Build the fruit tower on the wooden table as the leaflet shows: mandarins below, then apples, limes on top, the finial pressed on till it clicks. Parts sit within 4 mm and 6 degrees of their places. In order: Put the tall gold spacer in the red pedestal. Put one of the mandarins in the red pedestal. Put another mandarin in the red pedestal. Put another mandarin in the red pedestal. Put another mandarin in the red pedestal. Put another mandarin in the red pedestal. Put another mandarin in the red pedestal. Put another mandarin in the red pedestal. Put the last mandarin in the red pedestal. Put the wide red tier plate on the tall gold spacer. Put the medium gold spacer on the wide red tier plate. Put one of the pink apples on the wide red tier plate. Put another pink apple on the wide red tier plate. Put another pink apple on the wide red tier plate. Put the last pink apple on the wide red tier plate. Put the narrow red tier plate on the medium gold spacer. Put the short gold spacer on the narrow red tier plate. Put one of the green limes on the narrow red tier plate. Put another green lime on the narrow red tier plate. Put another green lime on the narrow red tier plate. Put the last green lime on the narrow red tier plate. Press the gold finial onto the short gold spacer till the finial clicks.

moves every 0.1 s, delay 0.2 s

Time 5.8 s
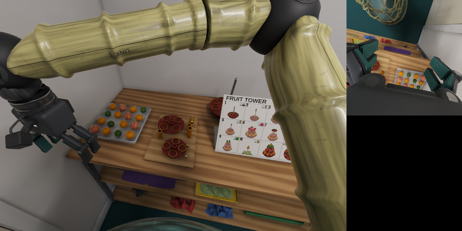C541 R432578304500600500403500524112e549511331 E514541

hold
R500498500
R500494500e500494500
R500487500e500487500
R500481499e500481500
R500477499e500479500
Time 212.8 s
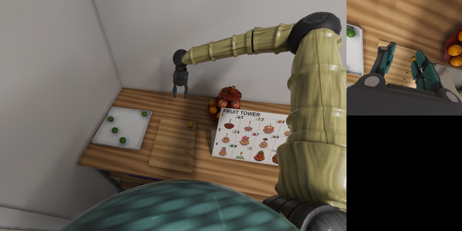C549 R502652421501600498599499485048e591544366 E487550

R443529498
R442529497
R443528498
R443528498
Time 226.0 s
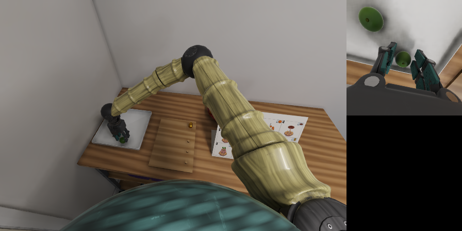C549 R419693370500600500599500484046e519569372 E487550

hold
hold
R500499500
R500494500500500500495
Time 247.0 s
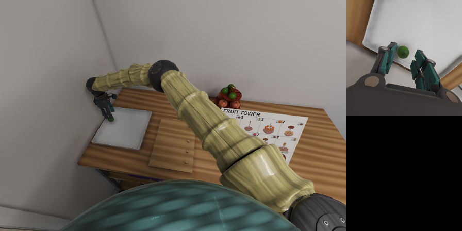C549 R390681409500600500510500401046e490576361 E487550

hold
hold
R500504499
R500509500
R500516500
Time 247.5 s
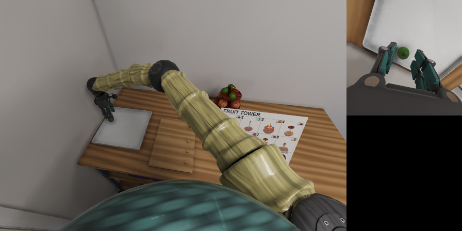C549 R391681410500600500510500401046e490577361 E487550

R500521500
R500521499
R500518499
R500512500
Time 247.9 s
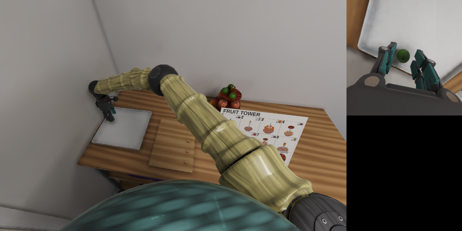C549 R391689410500600500510500401046e488583360 E487550

R500506500500500501489
hold
R500500499500500500500
hold
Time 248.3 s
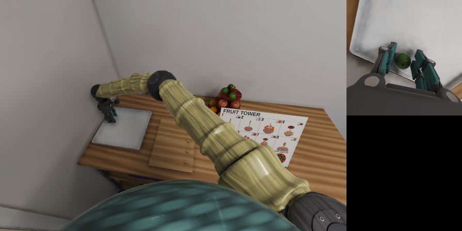C549 R391693410500600500510500401046e488585359 E487550

R499500500
hold
hold
hold
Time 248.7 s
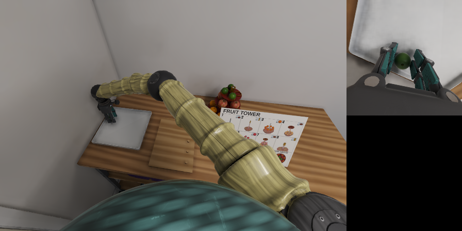C549 R391693410500600500511500401039e488586359 E487550

R500499500500500500496
R500494500
R501486500
R502474500
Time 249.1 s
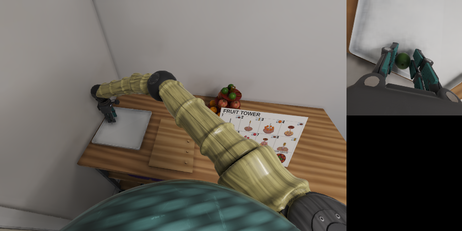C549 R391692409500600500511500401038e488585359 E487550

R505465500
R515461501
R528463502500501500500
R541465503499502500500
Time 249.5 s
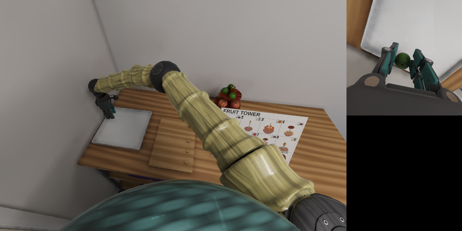C549 R394679410500600500510500401038e494573363 E487550

R550467503
R553467504499502500500
R553468504499502499500
R553468503499502499500
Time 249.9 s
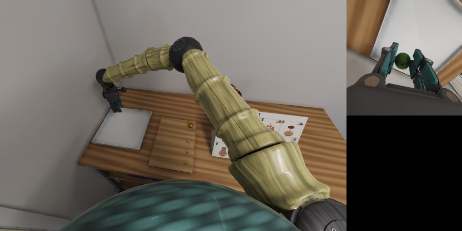C550 R413665411499600501508501400038e515556370 E487550

R554468504499502499500
R555468504499502499500
R555468504499502499500
R553468503499502500500
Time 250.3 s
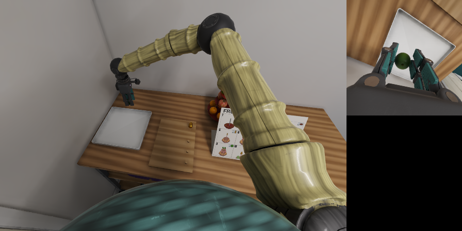C549 R436651412500600501505501400038e537542372 E487550

R553468503499502500500
R554468503499502499500
R554468504499502499500
R553468504499502499500
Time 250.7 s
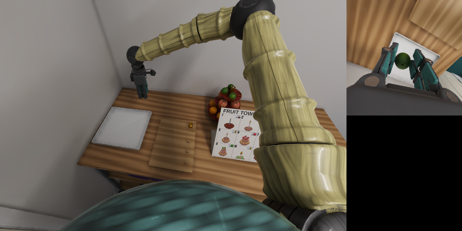C549 R459637414499600501502501400038e559530369 E487550

R553469504499502499500
R555474503499502499500e550489485
R557480504499502499500
R559489504500502499500
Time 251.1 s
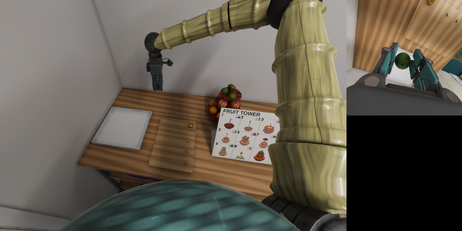C549 R482624415500600500499500400038e581523363 E487550

R561495504500502500500
R562499504499502500500
R562499504499502499500e547507480
R562500504500502499500
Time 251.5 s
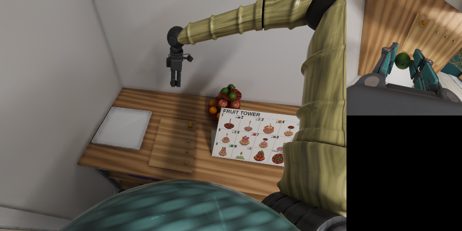C549 R507621417499600500496500400038e602522355 E487550

R562501503500502499500
R561500503500502499500
R561500504500502499500
R561499504500502499500
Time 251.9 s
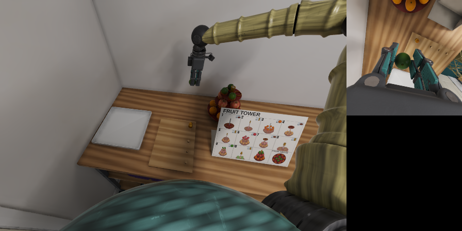C549 R534621419499600500493500400038e621525345 E487550

R561500503500502499500e537514475
R561500503500502499500
R562500503499503500500
R561499504
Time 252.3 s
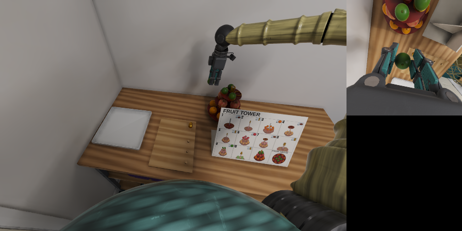C549 R561621420500600500491500400038e638531334 E487550

R561499504500502499500
R559501503
R556504503500502499500
R544514502500502499500
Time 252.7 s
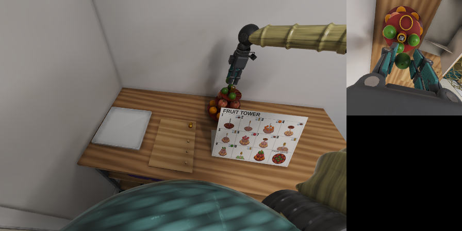C550 R587621422499600500488500401038e650537323 E487550

R530524502500502499500
R515532501e504514500
R503532500
R498524499
